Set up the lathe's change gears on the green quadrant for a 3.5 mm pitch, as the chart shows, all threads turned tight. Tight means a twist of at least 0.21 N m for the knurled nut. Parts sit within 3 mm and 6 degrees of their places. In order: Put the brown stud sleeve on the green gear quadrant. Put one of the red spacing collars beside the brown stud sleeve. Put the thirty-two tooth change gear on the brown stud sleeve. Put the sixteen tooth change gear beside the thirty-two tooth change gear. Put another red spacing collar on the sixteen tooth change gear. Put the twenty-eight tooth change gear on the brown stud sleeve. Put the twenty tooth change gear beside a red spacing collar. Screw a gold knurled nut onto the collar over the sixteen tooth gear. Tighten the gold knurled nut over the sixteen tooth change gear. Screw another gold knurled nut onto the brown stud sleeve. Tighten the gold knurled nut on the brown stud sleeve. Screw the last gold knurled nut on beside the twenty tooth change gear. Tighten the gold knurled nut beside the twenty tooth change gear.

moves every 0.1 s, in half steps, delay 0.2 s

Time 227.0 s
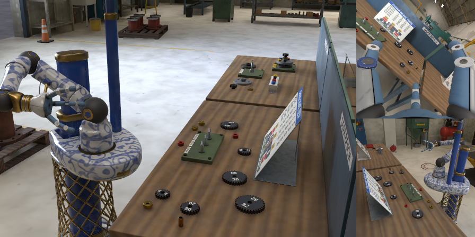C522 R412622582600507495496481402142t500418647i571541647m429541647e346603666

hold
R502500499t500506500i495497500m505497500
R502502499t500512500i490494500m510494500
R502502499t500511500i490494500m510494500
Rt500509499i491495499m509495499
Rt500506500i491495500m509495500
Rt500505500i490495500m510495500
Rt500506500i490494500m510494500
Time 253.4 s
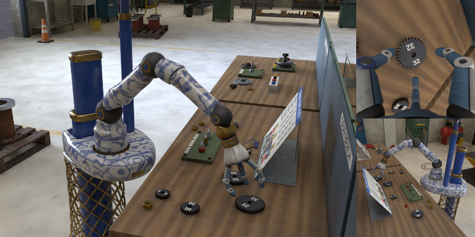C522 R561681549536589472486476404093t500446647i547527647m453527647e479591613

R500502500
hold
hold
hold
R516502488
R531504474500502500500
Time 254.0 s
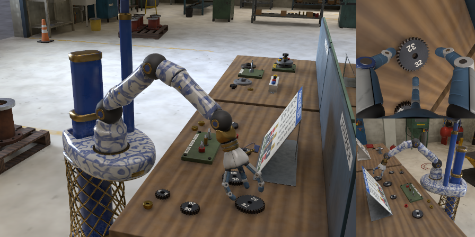C522 R561683549537589472483477404093t500446647i547527647m453527647e480592613

R538506466
R540504465500502500500
R540504465
R541506467499502498500
R536510470
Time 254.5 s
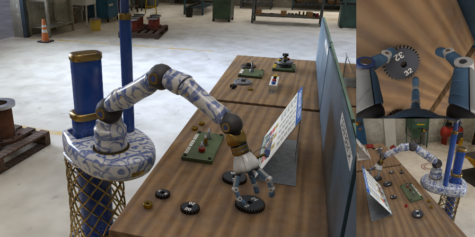C522 R569684542536589472481477404093t500446647i547527647m453527647e486601608

R529518475499502498500
R518526484
R507528496
R500518500
hold
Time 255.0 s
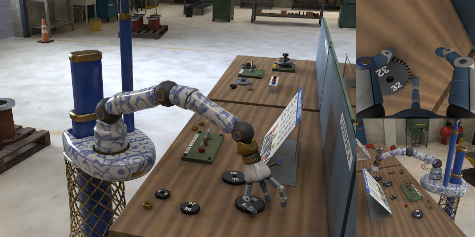C522 R577689535536589471480477405093t500446647i547527647m453527647e492615603

hold
R493500507501500502500t500503500i498499500m502499500
R486500516503500505500t500505500i494497500m506497500
R477500524504500507500t500510499i486492499m514492499
R470500531508500509500t500516498i480489497m520488497
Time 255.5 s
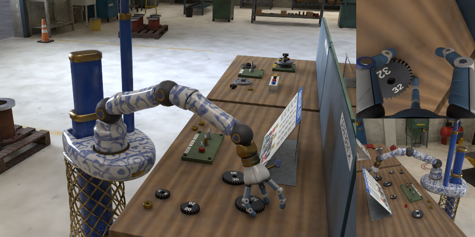C522 R576691537535589472480478405090t500447647i547527647m454527647e492615603

R462500541509500511500t500498500i503502500m497498500
R460500545510500512500m492500500
R464500540509500511500t500495500m488498500
R473500529508502509500t500497500m491499500
R486500516t500498500m492497500
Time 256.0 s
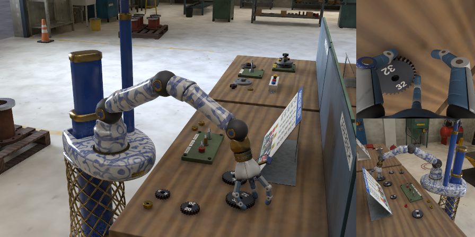C522 R567691546528594478482482403083t500449647i541524647m460529646e489607607

hold
R498500501m494494500
R498500501500500500500m495493500
Rt500503500i496498500m502495500
R500500500t500507500i492495500m509494500
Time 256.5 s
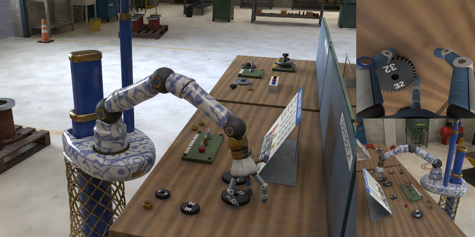C522 R564691549524595480482484403090t500446647i544526647m453528646e488604609

R502498499t500509500i490494499m511494500
R504480495t500503500i498499500m506496500
R504466495501498502500t500493501i511507501m495502501
R490470506505490511500t500484500i520512501m485507500
R477486519510482520500t500485500i518510500m485508500
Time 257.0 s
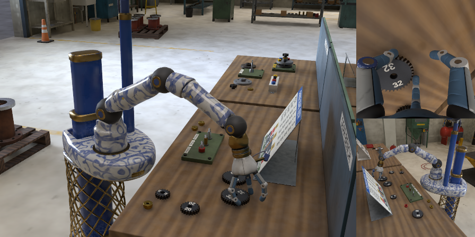C522 R565689548524595480483484403078t500451647i537522646m459524647e488604609

R468496528513476525500m491505499
R463502531514472526500i504502499
R465502527515474524500
R472500523515478519500
R480500517510484512500
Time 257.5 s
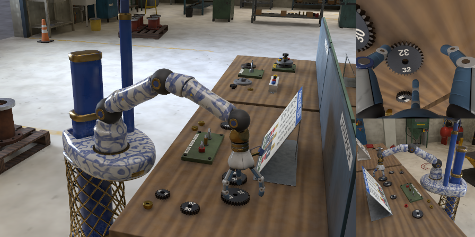C522 R557686555509599493504492400115t500434647i557533647m443533647e488605607

R488502510505490508500
R493502504503496505500
R497504502
hold
R500500500
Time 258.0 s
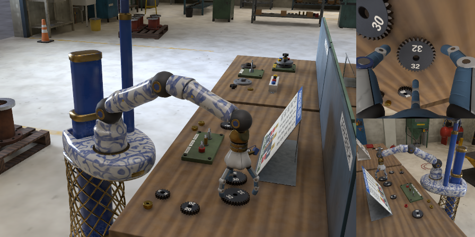C522 R553687558500600500515500401116t500434647i557533647m443533647e489607606

hold
hold
R502512499t500502500i498499500m502499500
R502526496t500506500i494496501m506496501
R502530496t500502499i498499500m502499500
R502524499t500506500i495497500m505497500
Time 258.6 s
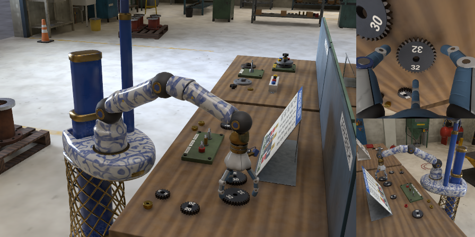C522 R553689558500600500515500401114t500435647i556532647m444532647e489608605

R500514500t500509500i492495500m508495500
R500508500t500509500i490495500m510495500
Rt500504500i496498500m504498500
R500504500i492495500m509495500
Rt500514499i478487497m523487497
